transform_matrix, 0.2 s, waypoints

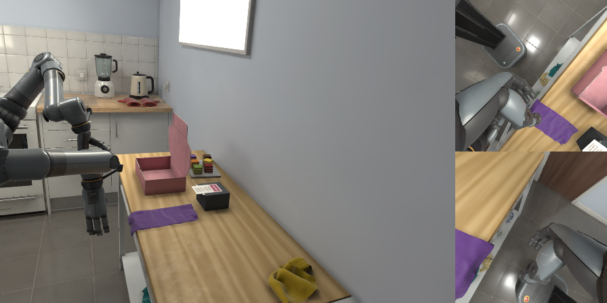R 494 -113 865, 5 46 -89, 9 -88 -46, 55, tips 17 11 124, 27 82 125, 6 83 124, -16 83 121. L 473 96 1012, 82 -4 -57, 57 -4 82, 34, tips 17 -21 124, 26 -72 125, 6 -72 125, -15 -72 121. Base. Camera 672 -1138 1478, 21 92 -32, 98 -19 9
right matrix: 0.994 0.093 0.052 0.494 0.059 -0.885 0.462 -0.113 0.089 -0.457 -0.885 0.865; gripper: 0.055; thumb: 0.017 0.011 0.124; index: 0.027 0.082 0.125; middle: 0.006 0.083 0.124; ring: -0.016 0.083 0.121
left matrix: 0.051 0.568 0.822 0.473 0.999 -0.035 -0.037 0.096 0.008 0.823 -0.569 1.012; gripper: 0.034; thumb: 0.017 -0.021 0.124; index: 0.026 -0.072 0.125; middle: 0.006 -0.072 0.125; ring: -0.015 -0.072 0.121
base: 0.000 0.000 0.000

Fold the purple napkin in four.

right matrix: 0.990 0.013 0.139 0.499 -0.063 -0.848 0.526 -0.110 0.125 -0.530 -0.839 0.859; gripper: 0.052; thumb: 0.017 0.012 0.124; index: 0.027 0.080 0.125; middle: 0.006 0.081 0.124; ring: -0.016 0.082 0.121
left matrix: 0.059 0.542 0.839 0.477 0.998 -0.035 -0.048 0.089 0.003 0.840 -0.543 0.988; middle: 0.006 -0.073 0.125; ring: -0.015 -0.073 0.121
